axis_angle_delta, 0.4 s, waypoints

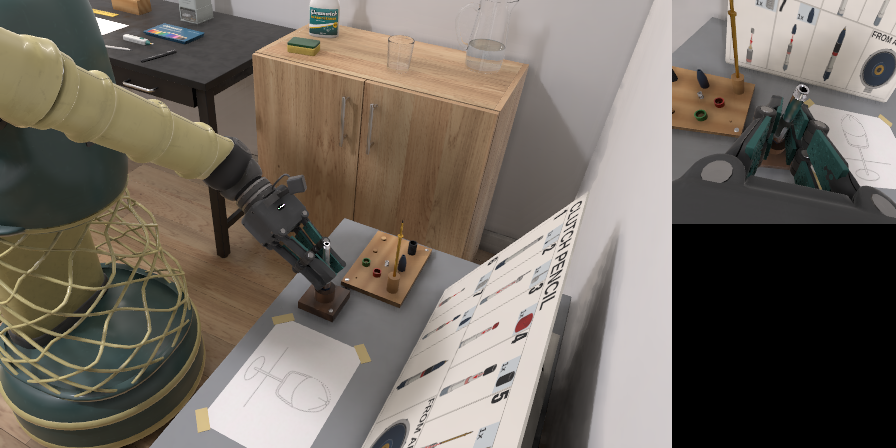R 760 -119 73, 84 -14 -53, -16 -99 0, 16. Base. Camera 997 -677 642, -29 73 -62, 91 40 4

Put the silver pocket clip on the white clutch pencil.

position: 0.1 0.0 -1.1; rotation: 0.26 0.64 0.72 1.0; gripper: 0.0
base: 0.0 0.0 0.0
